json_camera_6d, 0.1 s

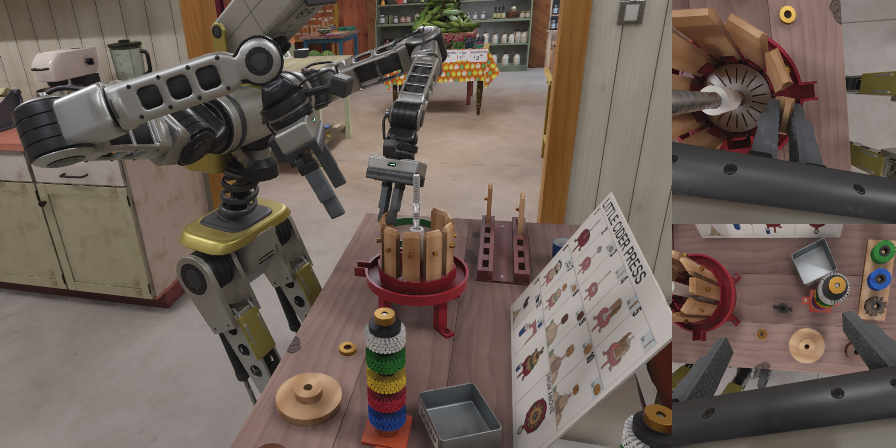R 0 -45 755, 48 81 35, -3 41 -91, 110. L 104 -12 1067, -18 98 6, -82 -18 54, 11. Base. Camera 1394, -6 -91 -41
{"right": {"position": [0.000, -0.045, 0.755], "rotation": [0.878, -0.426, -0.220, -0.030, 0.410, -0.912], "gripper": 0.110}, "left": {"position": [0.104, -0.012, 1.067], "rotation": [-0.535, -0.051, -0.843, -0.825, -0.182, 0.535], "gripper": 0.011}, "base": [0.000, 0.000, 0.000]}

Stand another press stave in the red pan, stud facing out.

{"right": {"position": [0.000, -0.045, 0.755], "rotation": [0.878, -0.426, -0.220, -0.030, 0.410, -0.912], "gripper": 0.110}, "left": {"position": [0.104, -0.011, 1.067], "rotation": [-0.536, -0.050, -0.843, -0.825, -0.182, 0.535], "gripper": 0.024}, "base": [0.000, 0.000, 0.000]}
